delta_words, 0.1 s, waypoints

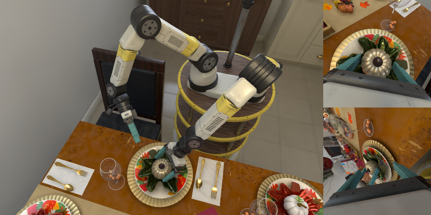R -124 919 516, 37 64 -67, -14 75 64, 110. L 0 984 385, -51 84 -17, -31 0 95, 110. Camera 1043, 0 79 61, 100 0 0

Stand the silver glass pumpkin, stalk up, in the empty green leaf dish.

R right 1 tipaway 0 L right 10 up 15 away 3
